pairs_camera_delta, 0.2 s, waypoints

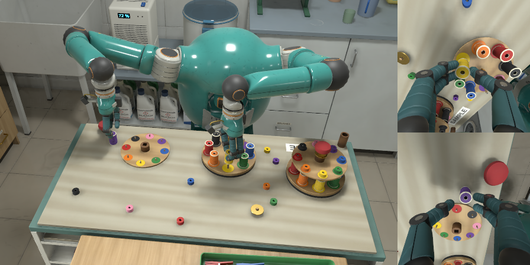R -290 -10 1300, -2 75 66, 5 -66 75, 34, tips 0 -26 145, 12 25 146, -12 25 146. L 93 59 1190, -2 76 65, -39 -61 69, 18, tips 0 18 145, 12 -17 146, -12 -17 146. Base. Camera 920, 1 -76 -65

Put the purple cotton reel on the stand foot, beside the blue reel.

R: position x=-3 y=+8 z=+11 rotation rx=+0.0 ry=-0.2 rz=-0.1 grip=-5 thumb thumb_x=+0 thumb_y=+3 thumb_z=+0 index index_x=+0 index_y=-2 index_z=+0 middle middle_x=+0 middle_y=-2 middle_z=+0 | L: position x=+0 y=+11 z=+9 grip=-16 thumb thumb_x=+0 thumb_y=-9 thumb_z=-3 index index_x=+0 index_y=+8 index_z=-3 middle middle_x=+0 middle_y=+7 middle_z=-2 | base forward=+0 left=+0 turn_left=+0.0
